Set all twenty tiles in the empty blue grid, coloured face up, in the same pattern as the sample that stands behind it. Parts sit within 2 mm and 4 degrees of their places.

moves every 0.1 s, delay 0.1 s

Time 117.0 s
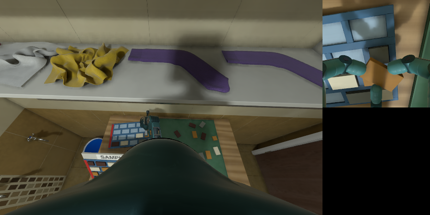C557 R472711335501600500586499450037t500475636i523514636m476514637e499646261 E500557

R447500498500481501500i487494492m513494492
R447502498500481501500i487494492m513494492
R447504498500481501500i487494492m513494492
R448505498500481501500i487494492m513494492
R452506499500482501500i487494492m513494492
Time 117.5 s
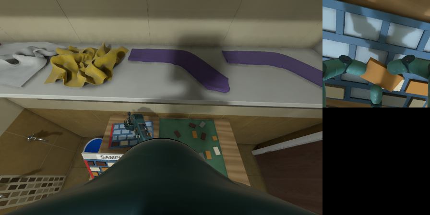C557 R443711333501600500598500483037t500475636i523514636m476514636e490643271 E500557

R459506499500484501500i487494492m513494492
R469506499500488500500i487494492m513494492
R479504499500492500500i487494492m513494492
R489502500500496501500i487495492m513494492
Rt500503498i488496493m512495493
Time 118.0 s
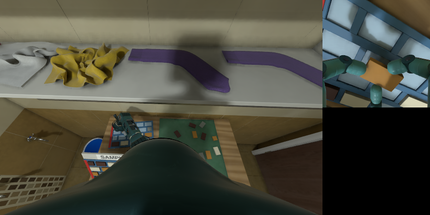C557 R424715332501600500600499508037t500475636i523514636m476514636e478636282 E500557

R500500500t500502499i490497494m510497494
Ri490497494m510497494
Ri490497494m510497494
R500501500500499500500i490497494m510497494
R501504500499499500500i490497495m510497495
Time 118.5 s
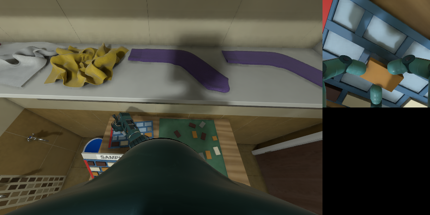C557 R423715332500600500600500510037t500475636i524514636m476514636e477636283 E500557

R501507500499499500500i490497495m510497495
R501508500i490497495m510497495
R500507500t500501500i490497495m510497495
R500506500i490497495m510497495
R500504500i490497495m510497495
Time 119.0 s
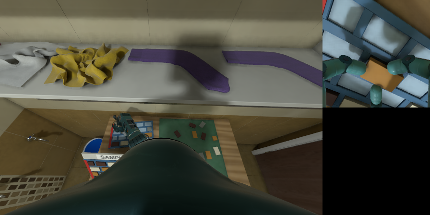C557 R423718332500600499599500511037t500475636i524514636m476514636e476634285 E500557

R500503500i490497494m510497494
R500502500i490497494m510497494
Ri490497494m511497494
Rt500502499i488496494m512496494
Rt500501500i490497495m511497495
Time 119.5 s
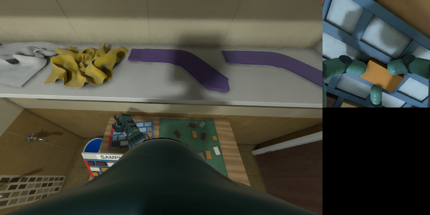C557 R423719332500600500599500511037t500475636i524514636m476514636e475634286 E500557

Rt500502499i488496494m512496494
Rt500501500i494498497m506498497
Rt500500501i499500500m501500500
Rt500499500i501500500m499500500
Rt500498500i502501500m498501500
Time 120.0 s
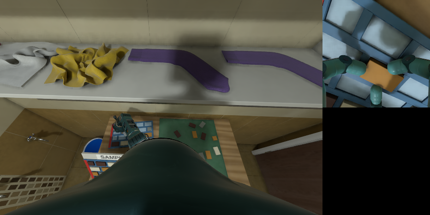C557 R423720332500600500599500511037t500475636i524514636m476514636e475634286 E500557

Rt500497500i503501500m497502500
Rt500496500i503502500m497502501
Rt500496500m498501500
hold
Rt500498501
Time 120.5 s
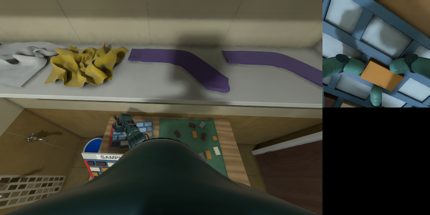C557 R423720332500600500599500511044t500471636i526515636m473516636e475634285 E500557

hold
R500498500
R500494500
R503489500
R508484499
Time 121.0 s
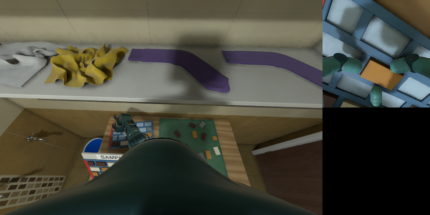C557 R423719332500600500599500511047t500468637i527516636m472516636e476634285 E500557

R519482499
R531484497500501500500
R541489497
R549496497500501499500
R553500497500501499500
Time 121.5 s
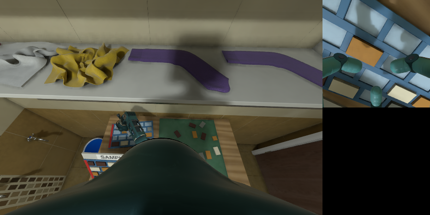C557 R435711331499600500599501510047t500468637i527516636m472516636e485640277 E500557

R553501496
R553500496499501500500
R553500497499502499500
R553500497
R553501496500501499500
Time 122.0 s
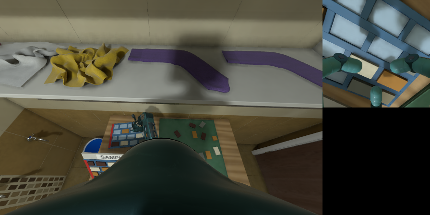C557 R463710330499600500600501508047t500468637i527516636m472516636e497645268 E500557

R554501497
R554500497500501499500
R553500497
R553501497500501499500
R554501497500502499500
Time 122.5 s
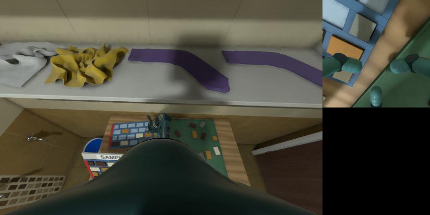C557 R492710328499600500600501506047t500468637i527516636m472516636e504646264 E500557

R554501497
R554502497499501499500
R554503498
R550504498500501498500
R544504498
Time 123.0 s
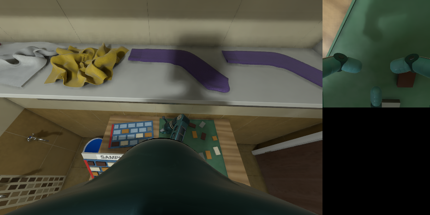C557 R520711326499600500600501504047t500468637i527516636m472516636e511645268 E500557

R534504498499501499500
R522503498
R512501499
R505500500
hold
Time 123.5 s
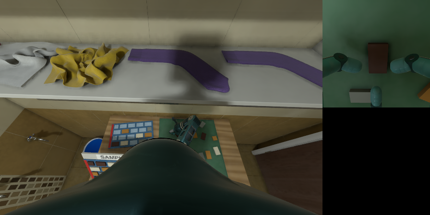C557 R535713325500600500600500503047t500468637i527516636m472516636e518642272 E500557

hold
R499508501
R499515501501500500500
R500515501
R500512500
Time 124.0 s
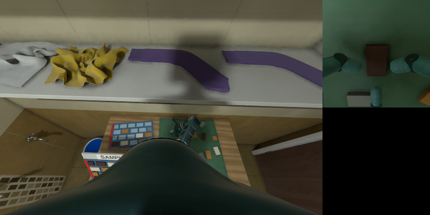C557 R536716326500600500600500503047t500468637i527516636m472516636e519642273 E500557

R500509500
R500506500
R500503501
R500501500
hold
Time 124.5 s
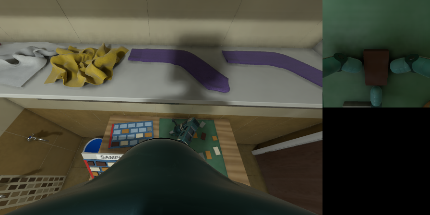C557 R536720326500600501600500502047t500468637i527516636m472516636e519641274 E500557

Rt500502500i498499501m502499501
Rt500504500i496498501m504498501
Ri496498500m504498500
Rt500505500i495497500m505497500
Rt500505500m504497500
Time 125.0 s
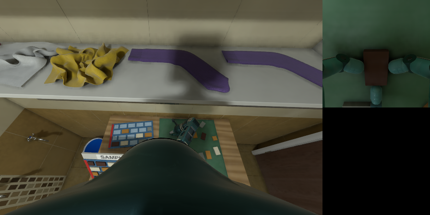C557 R536720326500600501600500502040t500472637i524514637m475514637e519641274 E500557

Rt500501498i497498498m503498498
Rt500504496i493496495m507496495
Rt500508494i488493492m511494492
Rt500507496i490494494m508495495
Rt500506497i492495495m506497497
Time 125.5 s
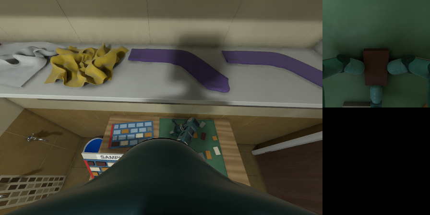C557 R536720326500600501600500502037t500472636i524514637m478513635e519641274 E500557

Rm505497498
Ri492495495
Ri492495495
hold
R500496500
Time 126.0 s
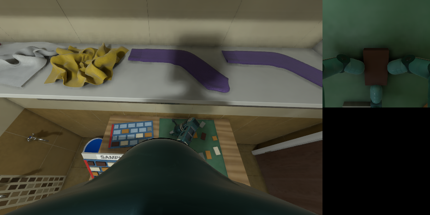C557 R536720326500600501600500502037t500472636i524514637m478513635e519641274 E500557

R499491500
R494486499500498499500
R487483499500496499500i492494495
R474484498500492500500i492494495
R462486497500488500500i492494495
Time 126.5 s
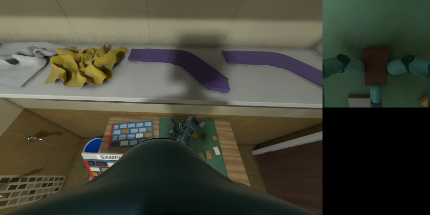C557 R534715325501600501600499505037t500472636i523514637m479512635e517643271 E500557

R452491496499484500500i492493495
R447495495499482500500t500507496i491493494m505497498
R444498495500481500500t500508496i490492493m506496497
R444499495500481500500t500509495i489491492m507495496
R444500495500481500500i489491492
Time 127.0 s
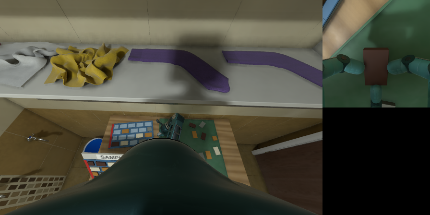C557 R509711323502600501594498534036t500472636i523514637m479512635e507645266 E500557

R444500496500481501500i489491492m507496497
R444501497500481501500i489491492m505496498
R444501498500481500500i489491492
R444501500499481500500i489490492
R443502501499481501500i489490492
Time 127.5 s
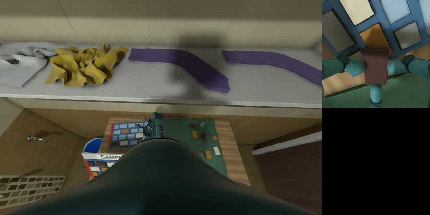C557 R482711321503600501579497561036t500472636i523514636m480512635e499645266 E500557

R443504503499481501500i489490492
R445505503500481501500i489490492
R451505504500483501500i489490492
R459505503499486500500i489490492m505497498
R470504502499491500500i489489492
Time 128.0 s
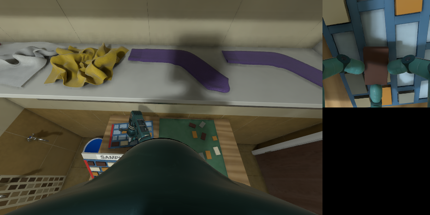C557 R450713321503600501550498586036t500472637i523513636m480512635e486640278 E500557

R482503502500494501500i489489492
R492501501t500510494i489489491m504497498
Rt500509495i491490493m502498499
Rt500507496i492491494m500499501
Ri492491494
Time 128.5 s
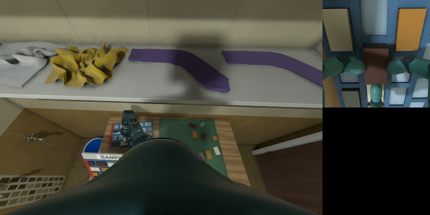C557 R441715322503600501541498591036t500472637i523514636m480512635e480636284 E500557

Ri492491494m500499500
R501502499499500502500i492491494m501499499
R501504499499500503500i492491494m501499499
R501506499i492491494m501499499
R501507499i492491494
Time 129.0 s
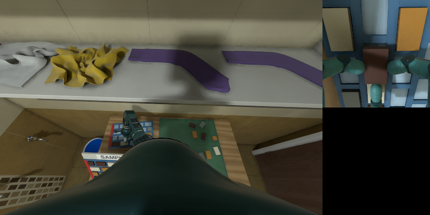C557 R442715322501600500542500591036t500472636i523513636m479512636e480636284 E500557

R500506500i492491494
R500505500i492491494
R500504500i492491494m501499500
R500503500t500507496i492491494m501499500
Ri492491494m501499500
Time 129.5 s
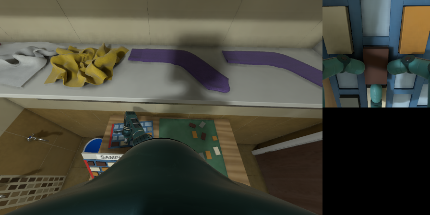C557 R442719321500600500542500591036t500472636i523513636m479512636e480635285 E500557

Ri492491494m501498499
Ri492491494m501498499
Ri492491494m501498499
Rt500505497i494493495m501499499
Rt500502499i498498499m500499500
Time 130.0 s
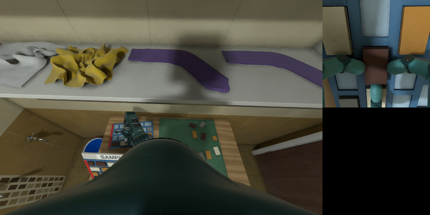C557 R442719322500600500542500591036t500472636i523513636m479512636e480635285 E500557

Rt500499500i501500500m499500500
Rt500498500i501501500m499501500
Rt500497500i502501500m498501500
Rt500498500m497501500
Rt500500501m497502500
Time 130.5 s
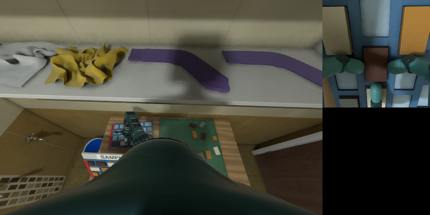C557 R441719322500600500542500591039t500471636i524514636m478513636e480635285 E500557

Rt500501500
R500499500
R500496500
R501491500t500498500i502501500m497502500
R506486500500502500500t500497500
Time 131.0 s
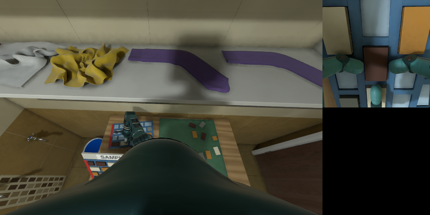C557 R442718321500600500542500591042t500471636i525515637m475514636e480636285 E500557

R513483499500504500500i502501500
R524485498500509500500
R535489498500513500500
R546494498500517500500
R552498498500519500500
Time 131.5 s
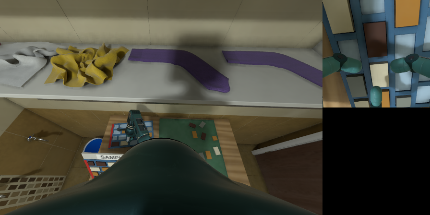C557 R451711321500600500552500585047t500468636i527516637m472516636e488641277 E500557

R555500498500519499500
R555501499500519499500
R554501500500520499500
R555501501500520499500
R556500501500519499500
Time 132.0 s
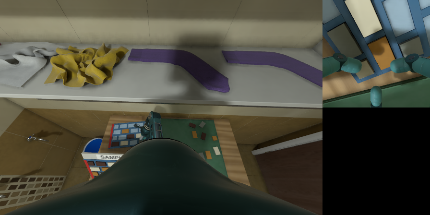C557 R479710321499600500579501562047t500468636i527516637m472516636e500645266 E500557

R556500502500519499500
R556500502500520499500
R556501503500520499500
R556501503500519499500
R556500504500519499500
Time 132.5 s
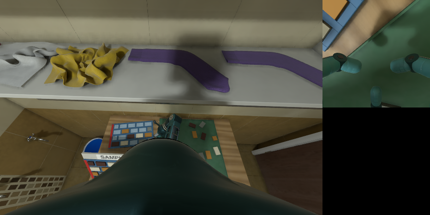C557 R509710322499600500596501529047t500468636i527516637m472516636e507646264 E500557

R557500504500519499500
R557500503500519499500
R557501502500520499500
R556501502499520499500
R556502502499519499500
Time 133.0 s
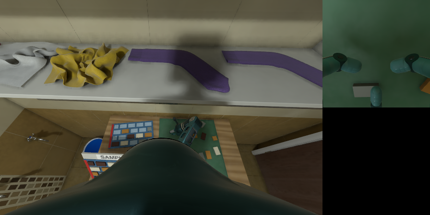C557 R539711323499600500600501494047t500468636i527516637m472516636e519643270 E500557

R555503502500519499500
R550504501500517499500
R541504500500514499500
R529503500500510499500
R518501500500506499500
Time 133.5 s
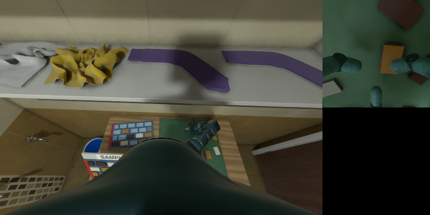C557 R564712324499600499594501465047t500468636i527516637m472516636e535635276 E500557

R508500500501503499500
hold
hold
hold
R500508501499500500500
